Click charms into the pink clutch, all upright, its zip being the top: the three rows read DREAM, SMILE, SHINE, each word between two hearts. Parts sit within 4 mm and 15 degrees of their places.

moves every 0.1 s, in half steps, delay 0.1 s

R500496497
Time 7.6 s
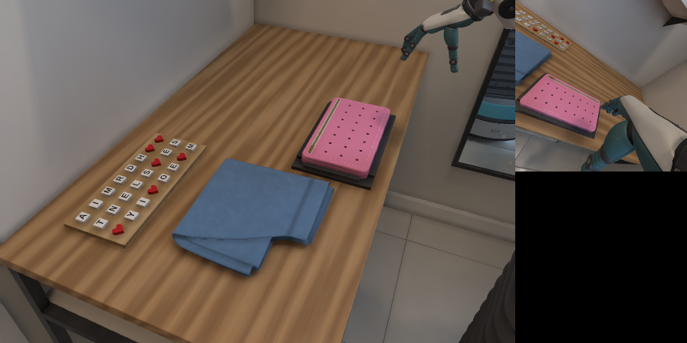C541 R600618485500600500417500556096t515488623i521606624m504606625r487607622l472604602e675621447

Rm500498500
Ri498500500m500481499r500489501l500498501
Ri496500500m500456485r500458494l502476507
Ri495500500m502445462r502437467l506446496
Rm502459456r503449447l507439468
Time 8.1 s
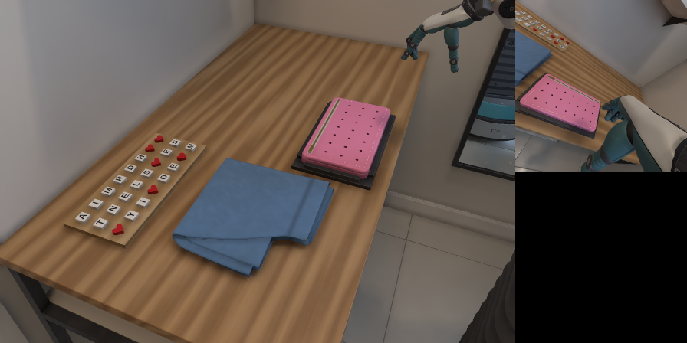C541 R600618485500600500417500556086t515488623i518605624m504572617r487577620l473589608e676621447

Ri498500500m502482469r502477457l505461455
Rl501489465
Rm500499494r500500496l500500486
Rm500500495r500500498l500502495
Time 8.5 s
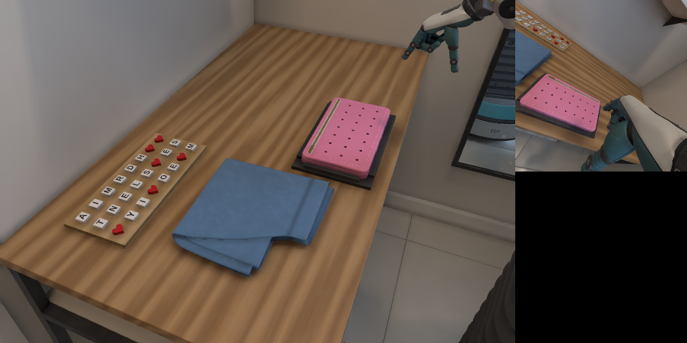C541 R600618485500600500417500556072t515488623i516605624m506543578r490540571l478538563e676621447

Rr500500498l500501497 B501501504
Rr500500498 B505503513
Rr500500498l501500498 B510506526
Rr500500498 B515509540
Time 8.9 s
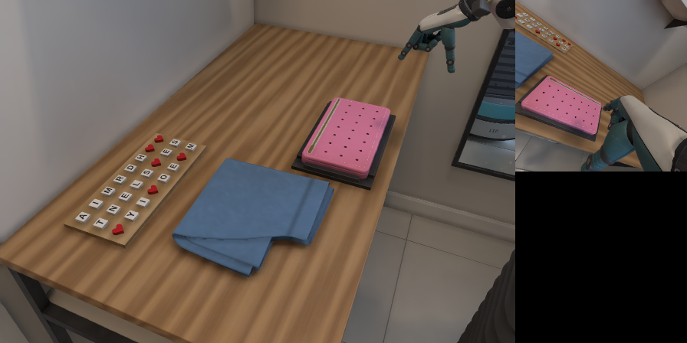C541 R593617483500600500415500553072t515488623i515605624m506543574r490540568l478539560e669621448

B519512552
Rr500501499 B522514562
Rr500501499 B524516568
B526517573
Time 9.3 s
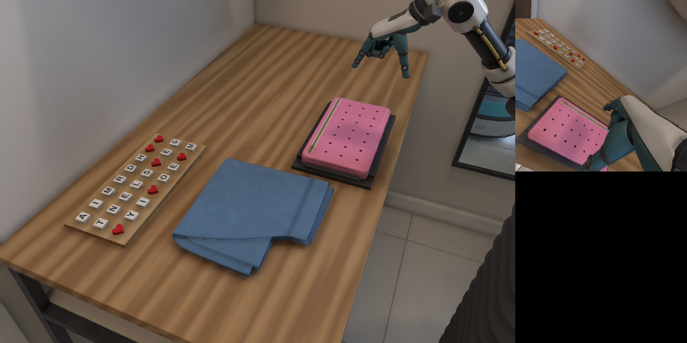C541 R559618471500600500407500537072t515488623i515605624m506543574r490540567l479539560e640621450

B527518576
B526518576
B525518573
B524516567
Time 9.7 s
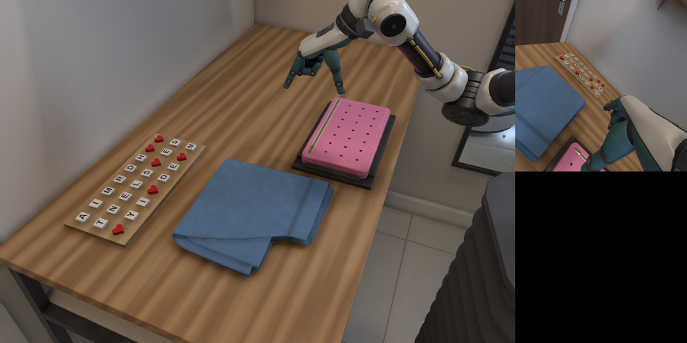C541 R524618451500600500402500518072t515488623i515605624m506543574r490540566l479539560e612621447

B522514560
B518511551
B514509540
B509506527
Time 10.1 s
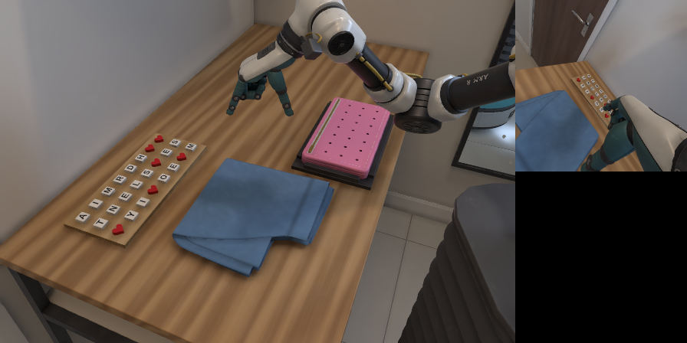C541 R495618426500600500400500500072t515488623i515605624m506543574r490540566l479539560e580621438

B505503513
hold
hold
hold
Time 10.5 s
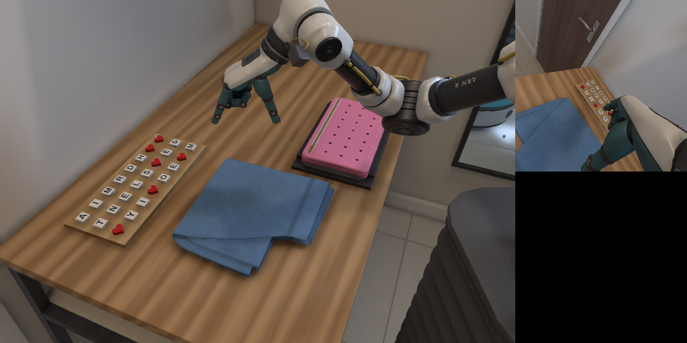C541 R493617423500600500400500498072t515488623i515605624m506543574r490540566l479539560e576621437

hold
hold
R498498496
R492510504
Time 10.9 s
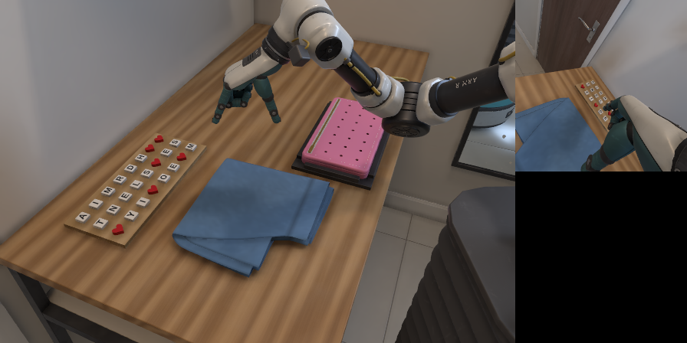C541 R492618423500600500400500498072t515488623i515605624m506543574r490540566l479539560e576621436

R479532515
R469556525
R469560525
R481540516
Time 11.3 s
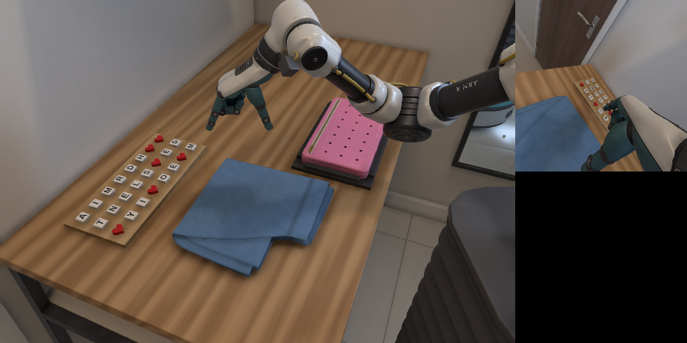C541 R488625426501600500400501498072t515488623i515605624m506543574r490540566l479539560e576623434

R494516505
hold
hold
hold
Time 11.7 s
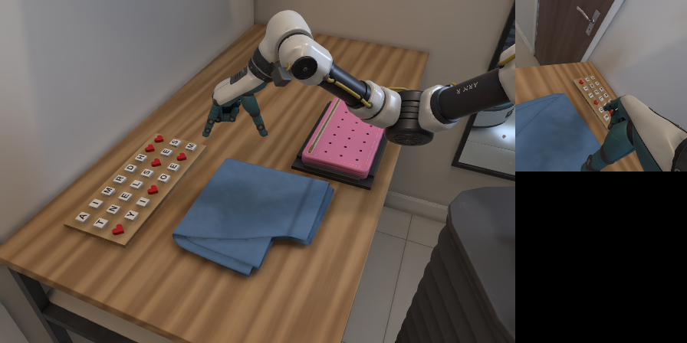C541 R486629428500600500400500498072t515488623i515605624m506543574r490540566l479539560e577624433

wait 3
R501494496
hold
R501494496
hold
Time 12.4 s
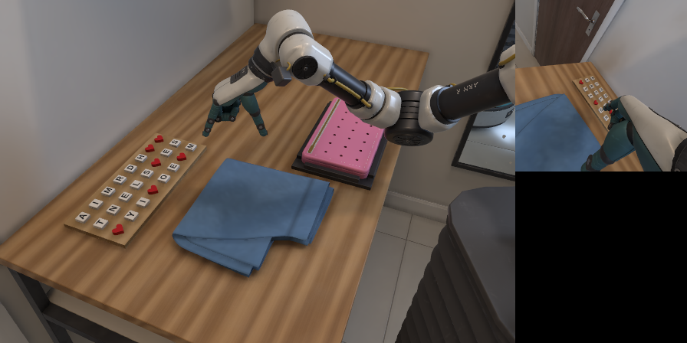C541 R486629428500600500400500498072t515488623i515605624m506543574r490540566l479539560e577625433

hold
R502496497
R502494497
Re498502509
Re495508511
Re491514513
Re488514516
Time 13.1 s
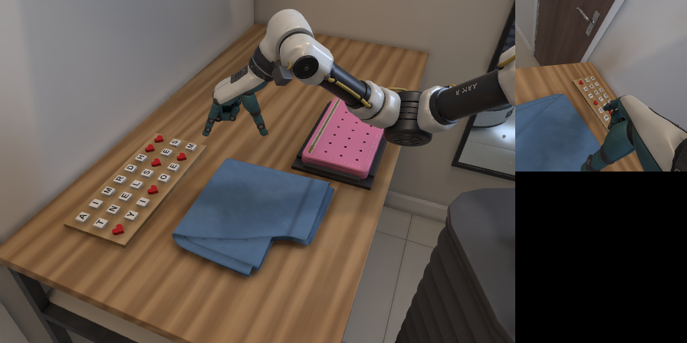C541 R487629428500600500400500498072t515488623i515605624m506543574r490540566l479539560e576626434

R500492497e485516517
R501492498500502500500e484518518
Re483518520
Re483520520
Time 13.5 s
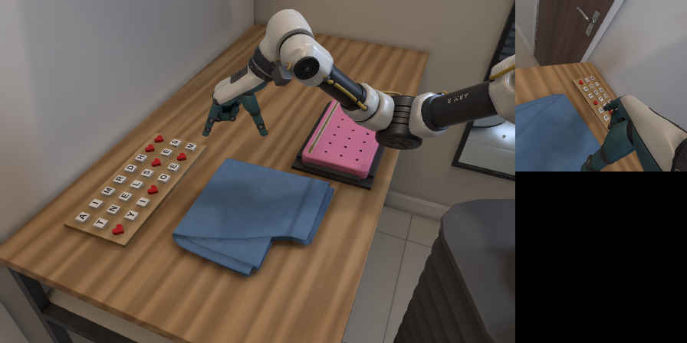C541 R487629428500600500400500498072t515488623i515605624m506543574r490540566l479539560e572630436

Re482518521
Re480518520
Re481518519
Re481518519
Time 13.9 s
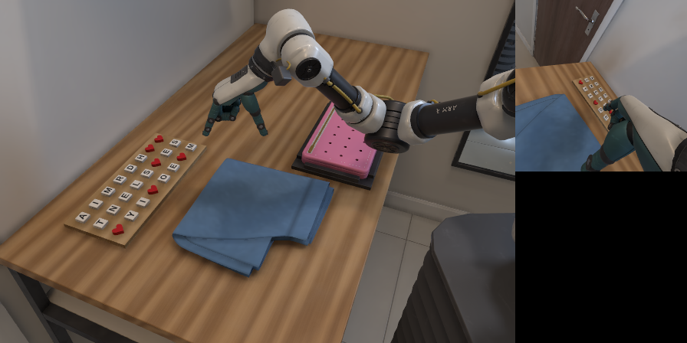C541 R486629428500600500400500499072t515488623i515605624m506543574r490540566l479539560e568635439

R501496498e481518519
Re480520517
Re481518516
R501496496e483514513
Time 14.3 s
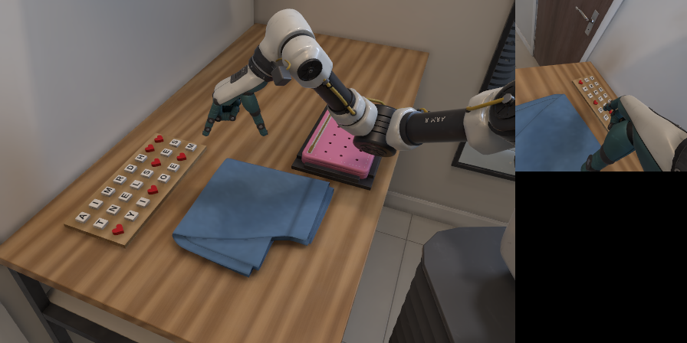C541 R486629428500600500400500499072t515488623i515605624m506543574r490540566l479539560e565638441

Re488510509
R502498497e494508508
Re498504509
hold
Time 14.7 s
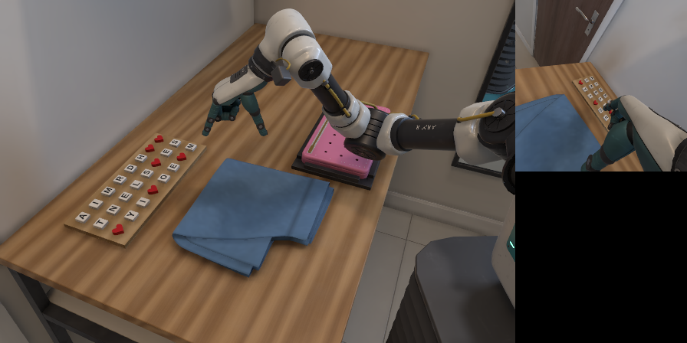C541 R486629428500600500400500499072t515488623i515605624m506543574r490540566l479539560e561641442

hold
hold
hold
R498498509500506500500t500504501i500496501
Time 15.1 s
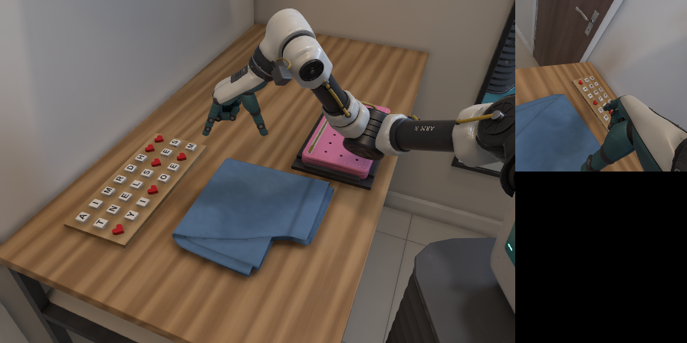C541 R487629428500600500400500499072t515488623i515605624m506543574r490540566l479539560e561641442

R495498524500512500500t500512501i500489501
R492498541500522500500t500512501i500487501
R490498555500528500500t500513500i500487500
R489498566502536501500t500512500i500487500
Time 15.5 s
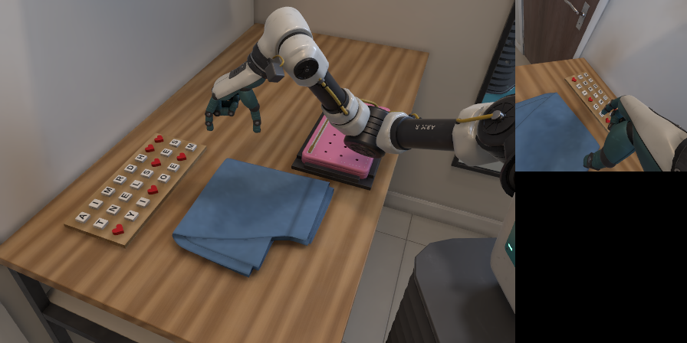C541 R485629434500600499400500509054t515499624i516593625m506543574r490540566l479539560e561640443

R487500572502538501500t500513500i500487500
R487502575502540501500t500513500i500487500
R486504577502540501500t500512500i500488500
R486506577502542501500t500510500i500495500
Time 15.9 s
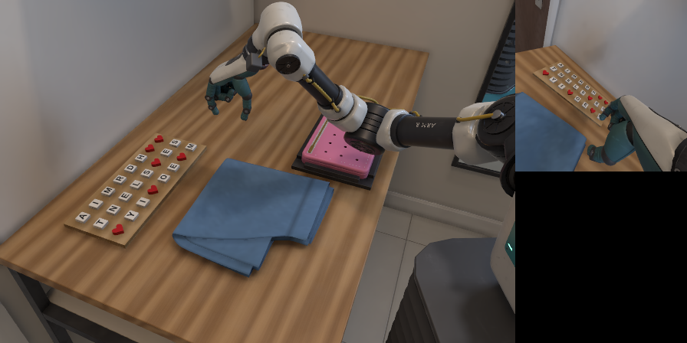C541 R482630450500600500407500537027t515517624i516575625m506543574r490540566l479539560e561638444

R486510577501542498500t500507500i500496500
R487514575503540500500t500502500i500497500
R487520575502540501500t500499500i500499500
R486524577502540501500t501509498i501490498m500500499r500500498l500500499
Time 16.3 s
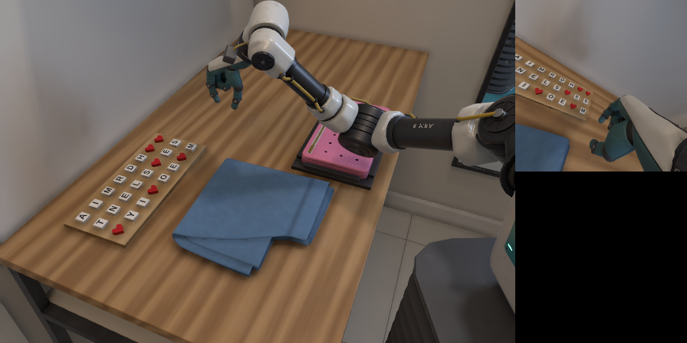C541 R479633466500600500421500561020t515522624i516571625m506543574r490540566l479539560e557638442

R488528578502542501500t500501500i499500500m500500501r500500499l500499500
R486534577503540500500t500511498i500490498m500500499r500500499l500500499
R486540577503540500500t499497501i499503501m500500501r500500501l500500501
R486548577502540501500
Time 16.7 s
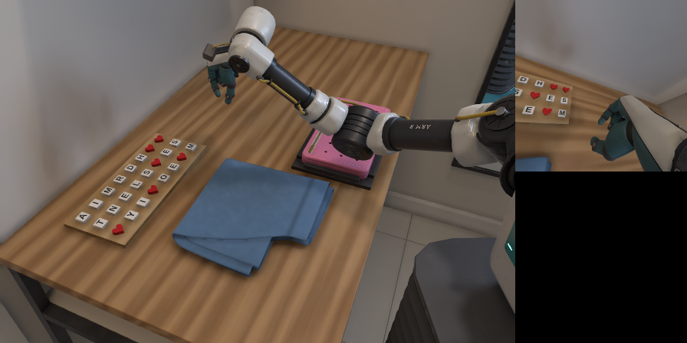C541 R476639480500600500438500578010t515529623i516565624m506543573r490540565l479539559e554638439

R487554575502542501500
R488558571502538501500
R488556561502534501500i500501500
R492548548502526501500
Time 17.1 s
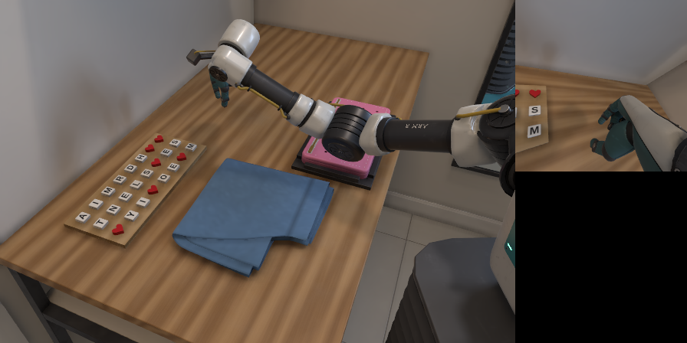C541 R473651496500600500463500593017t515524625i515569625m506543574r490540566l479539560e547635435

R494536535502520501500
R497520518
R499504504503504500500
hold
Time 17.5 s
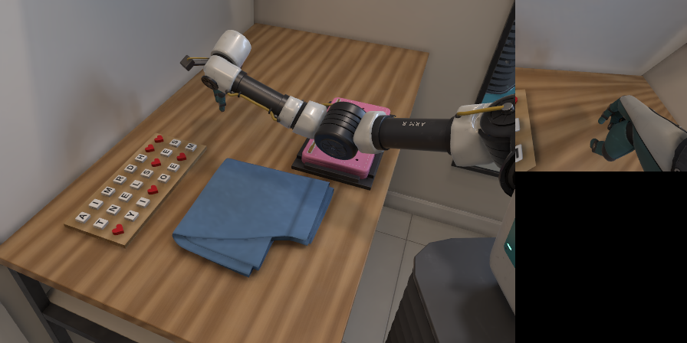C541 R472657501500600500471499596017t515524625i515570625m506543574r490540566l479539560e544632433

hold
hold
B502504503
B507515510
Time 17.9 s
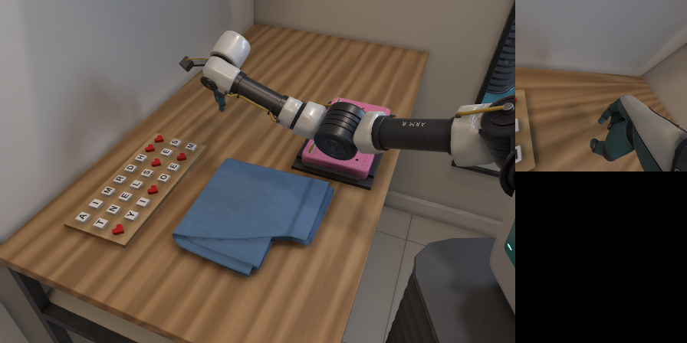C541 R471657501500600501471499596017t515524625i515570625m506543574r490540566l479539560e543632432

R502496494 B513530519
B518541526
B519543528
B516536523
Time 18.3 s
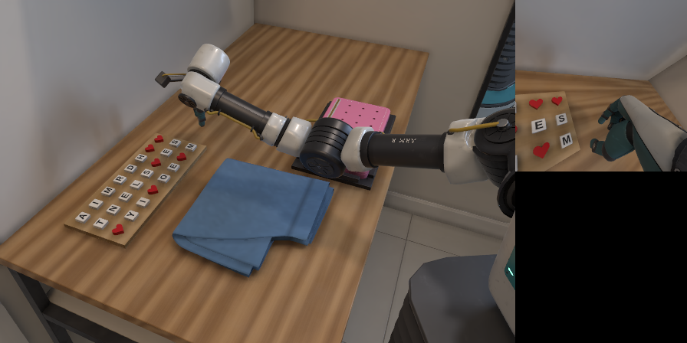C541 R454656474500600502465498594017t515524625i515570625m506543574r490540566l479539560e530633412

R507500508 B510522514
hold
hold
hold
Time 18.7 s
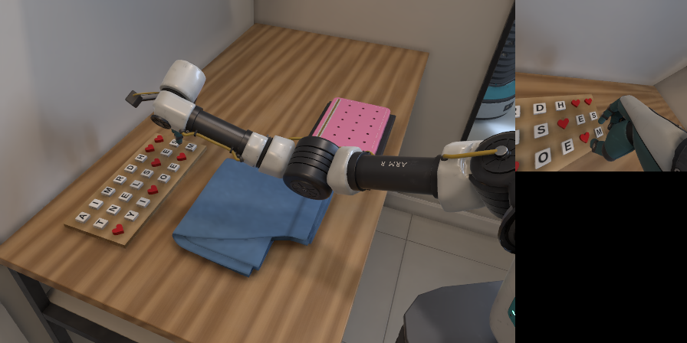C541 R449657465500600501463499593017t515524625i515570625m506543574r490540566l479539560e527632405

hold
hold
hold
hold
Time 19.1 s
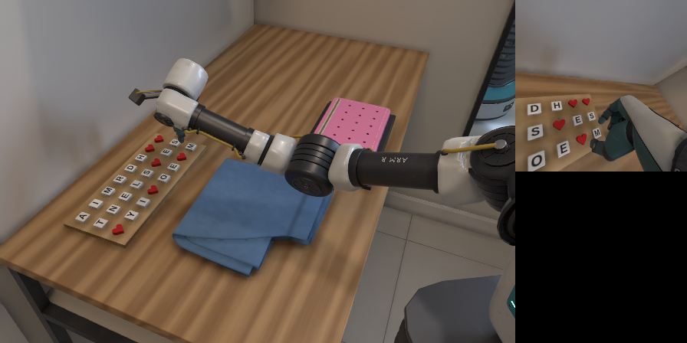C541 R449657465500600501463499593017t515524625i515570625m506543574r490540566l479539560e526632405

hold
hold
hold
hold
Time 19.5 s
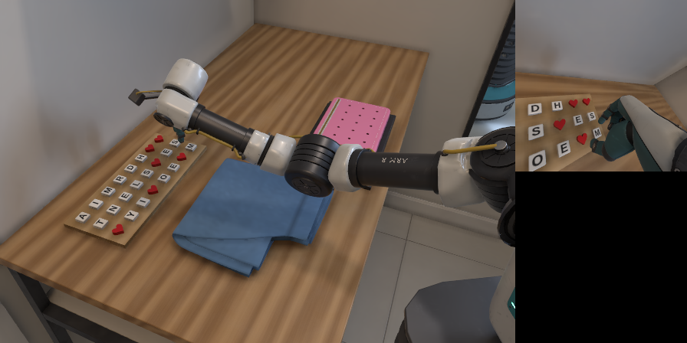C541 R449657466500600501463499593017t515524625i515570625m506543574r490540566l479539560e526632404

R505516496
R508536499500502500500
R508552499
R506548499
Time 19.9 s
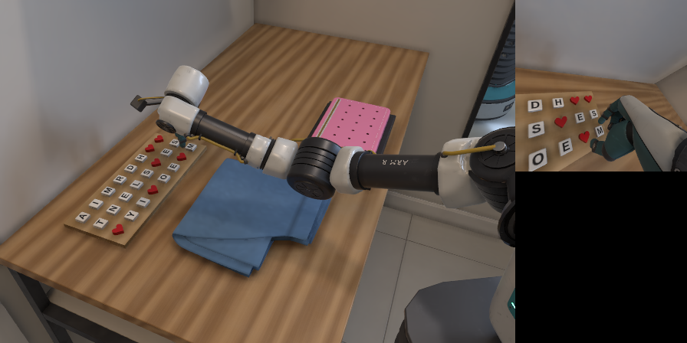C541 R450663466500600501463499593017t515524625i515570625m506543574r490540566l479539560e528635404

R505536496
R504518498
R504506498
hold
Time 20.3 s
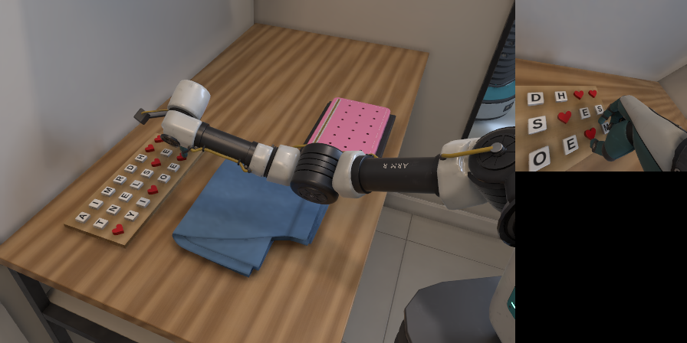C541 R450669466500600501463499593017t515524625i515570625m506543574r490540566l479539560e529637404

R504498498
hold
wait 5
R504494498
hold
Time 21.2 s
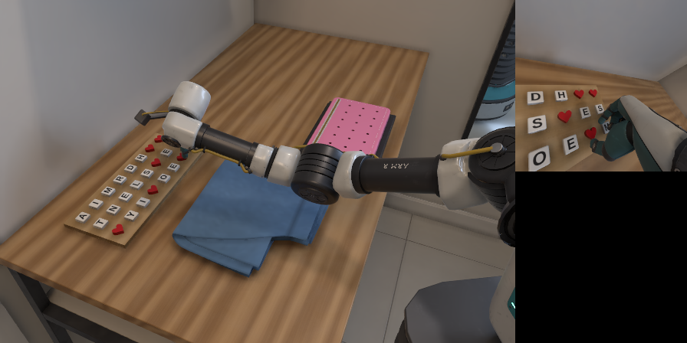C541 R450669466500600501463499593017t515524625i515570625m506543574r490540566l479539560e529638404

R504496498499500502500
hold
hold
R502498497
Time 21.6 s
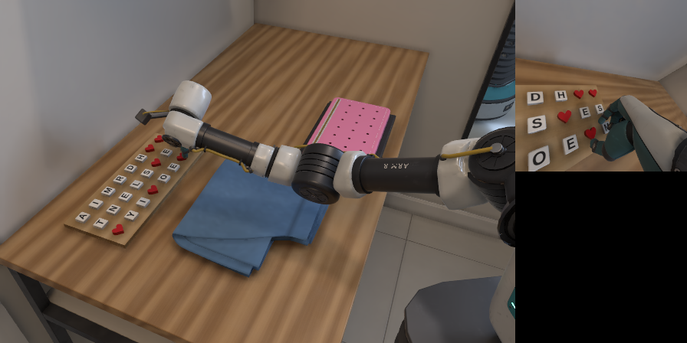C541 R450669466500600501463499593017t515524625i515570625m506543574r490540566l479539560e530638405

R501502496
R502506494
R502508497
R504508498
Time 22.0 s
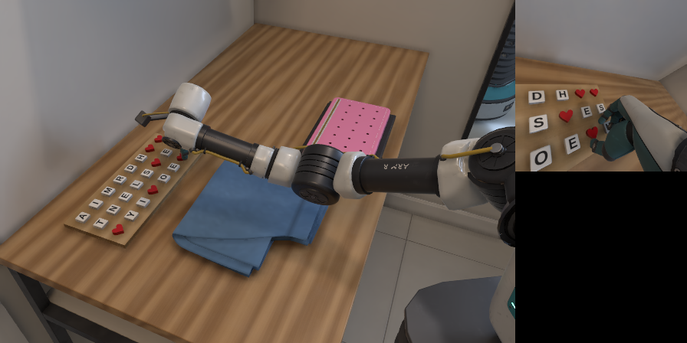C541 R450670465500600501463499593017t515524625i515570625m506543574r490540566l479539560e530638404

R504508498
R502506497
R502504497
R502502497
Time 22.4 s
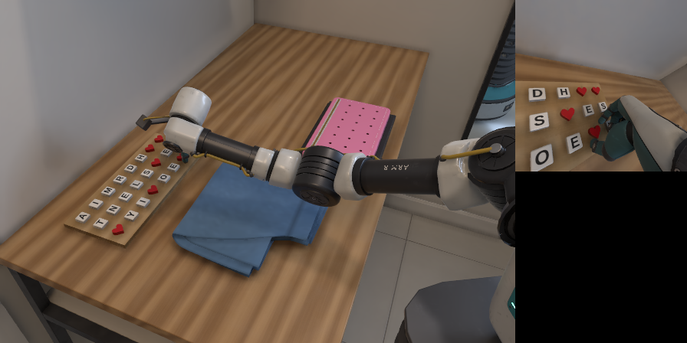C541 R450673465500600501463499593017t515524625i515570625m506543574r490540566l479539560e530639404

R504504498
R504496498
hold
Rt501499500
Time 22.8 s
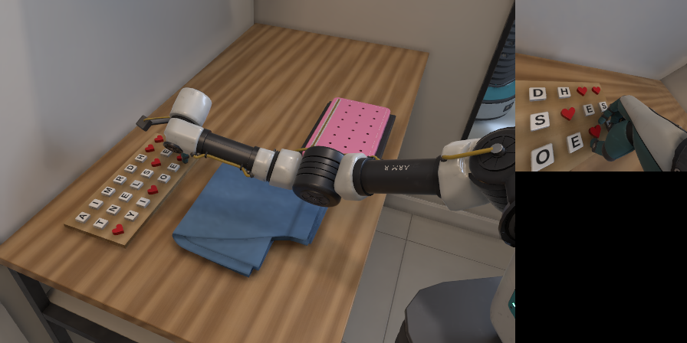C541 R450673465500600500463499593017t515524624i515570625m506543574r490540566l479539560e530639404

hold
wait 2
R501494498t500505500i499495500
hold
Rt500505500i500495500
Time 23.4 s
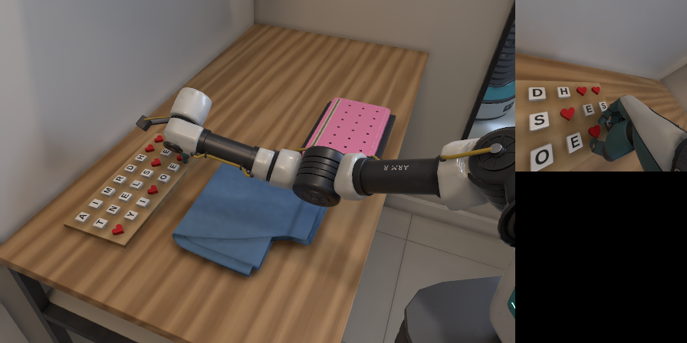C541 R450673465500600501463499593017t515524624i515569625m506543574r490540566l479539560e530639404

R504498498t500504500i501494500
Rt500504500
Rt500501499i500498499
Rt500506498i500494498m500500498r500500498l500500498
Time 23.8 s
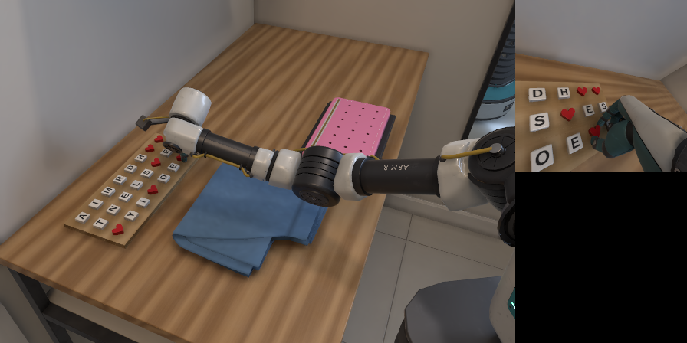C541 R450673465499600501463499593010t515529624i515564626m506543574r490540566l479539560e530639404

R501494498t500509497i501492497m500500497r500500497l501500497
R502486497m500500497
R502478497t501508498i501492498m500500497r500500497l501501497
R504464498m500500497r500500497
R504452498m500500497l500500498
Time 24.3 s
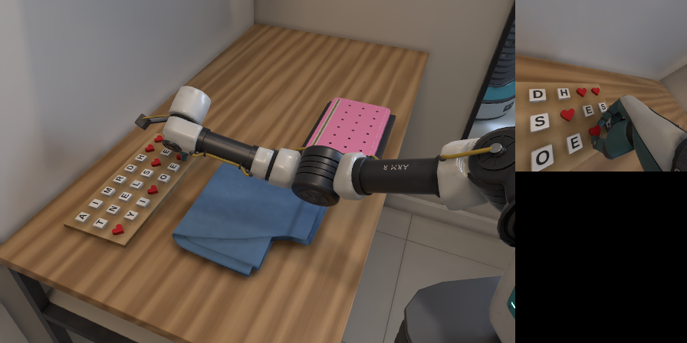C541 R450671465500600501463499593009t515530624i515563625m506544571r490540563l479540556e529638404

R508444499502496501500m500500497r500500497l500500498
R514442498500492500500
R520446500500484500500m500500497r500501497l500501498
R526452502500480500500
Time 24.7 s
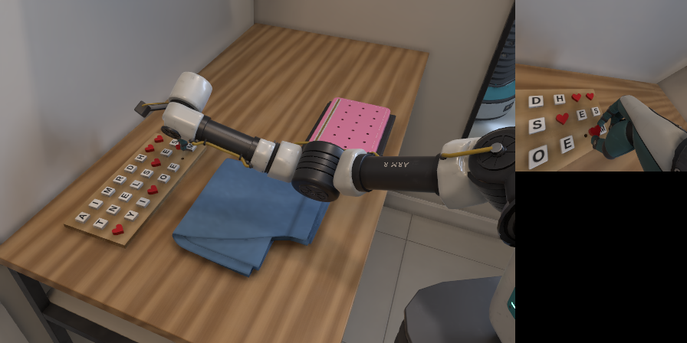C541 R451661465499600501460499592009t515530624i515563625m506544567r490540559l479540554e531637407

R529464501500478500500m500500497r500501498l500501498
R530474500500478500500
R526484499500482500500
R518490499500486500500m500501498r500501499l500501499
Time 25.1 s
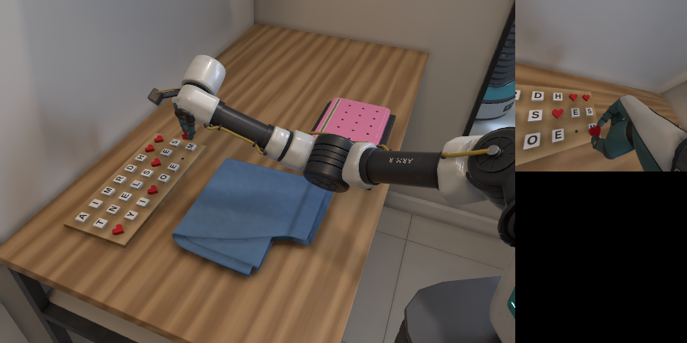C541 R455655466499600501449499586009t515530624i515563625m506544564r490541557l478541552e537638413

R510494500500492500500
R504496498
Rr499501499
hold
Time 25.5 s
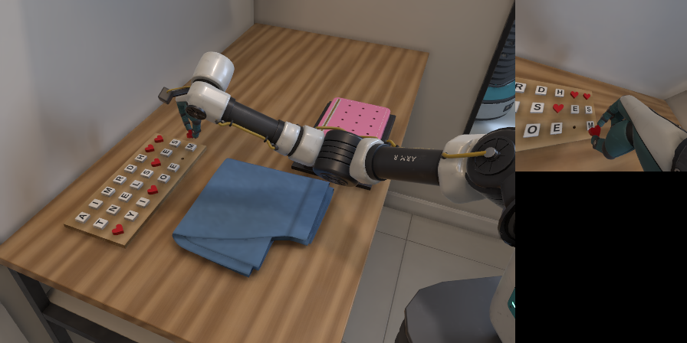C541 R457655466499600501443499582009t515530624i515563625m506545562r490542556l478542551e541638417

hold
B497502498
B490508491
B480518481
B469527471
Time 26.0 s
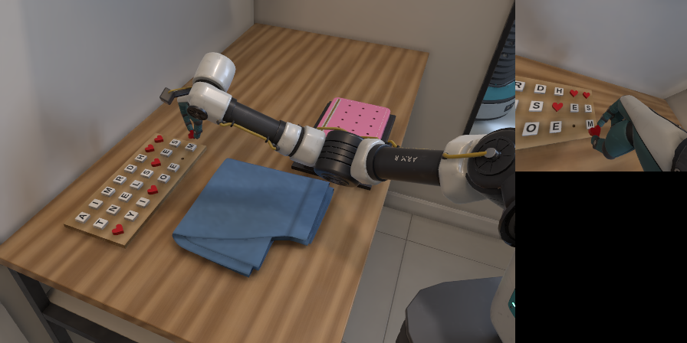C541 R460656467500600501444499583009t515530624i515563625m506545562r490543556l478542551e544638416

B461534463
B456538458
B454540456
B454540456
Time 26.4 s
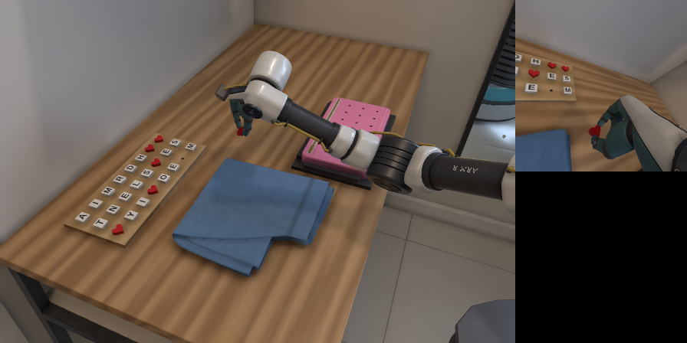C541 R499654468499600502454498589009t515530624i515563625m506545562r490543556l478542551e581638407

B458537460
B464532465
B472525473
B482516483
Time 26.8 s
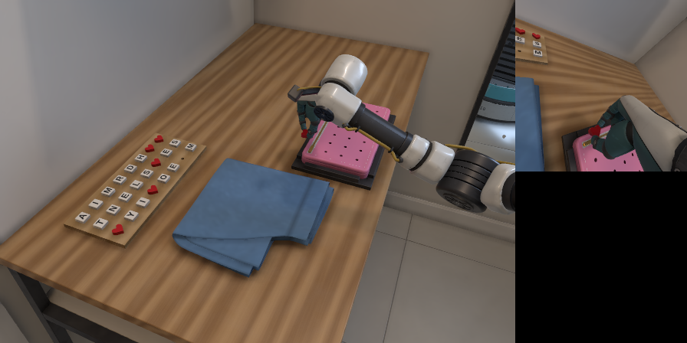C541 R536654465499600501465498594009t515530624i515563625m506545562r490543556l478542551e607638397

B492507493
hold
hold
hold
